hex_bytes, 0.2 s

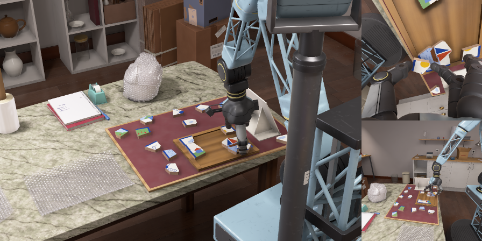R 175 1058 1551, 11 99 3, -3 -2 100, 44, tips 0 -35 176, 30 106 170, 0 32 178, -30 106 170. Base. Camera 1878, -1 53 85, 100 2 0

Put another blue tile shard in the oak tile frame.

90B8167DA8447EFAB5CF5800800800800800800800800800800800800800800800
